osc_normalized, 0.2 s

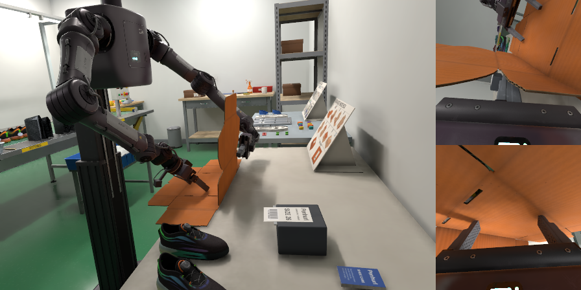R 332 -42 818, 43 52 -74, -78 63 -1, 104. L 470 149 885, -13 -98 -13, -16 16 -98, 0. Base. Camera 674 -1042 1224, -24 94 -23, 97 23 -7

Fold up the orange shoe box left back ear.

[-0.009, -0.003, 0.000, 0.087, -0.046, 0.000, -0.89, -0.120, -0.001, -0.014, 0.077, -0.057, 0.018, 0.99, 0.000, 0.000, 0.000]
